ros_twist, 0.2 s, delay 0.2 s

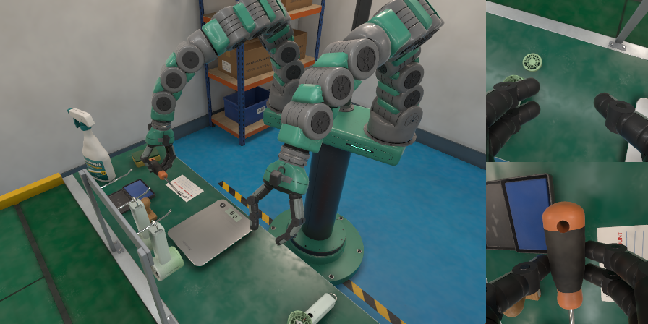R 663 -384 94, 26 -8 -96, -92 27 -27, 25, tips 0 -21 144, 12 21 147, -12 20 147. L 805 126 241, 57 1 -82, 1 -100 0, 47, tips 0 33 145, 12 -32 147, -12 -32 147. Camera 1198 333 756, -66 -45 -61, -56 83 -1

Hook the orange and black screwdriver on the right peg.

right_twist: {linear: {x: 0.008, y: 0.014, z: 0.069}, angular: {x: -0.21, y: -0.09, z: 0.09}}
right_gripper: {position: 0.010}
right_thumb: {thumb_x: 0.000, thumb_y: 0.000, thumb_z: 0.000}
right_index: {index_x: 0.000, index_y: 0.000, index_z: 0.000}
right_middle: {middle_x: 0.000, middle_y: 0.000, middle_z: 0.000}
left_twist: {linear: {x: 0.000, y: 0.000, z: 0.000}, angular: {x: 0.00, y: 0.00, z: 0.00}}
left_gripper: {position: 0.047}
left_thumb: {thumb_x: 0.000, thumb_y: 0.000, thumb_z: 0.000}
left_index: {index_x: 0.000, index_y: 0.000, index_z: 0.000}
left_middle: {middle_x: 0.000, middle_y: 0.000, middle_z: 0.000}
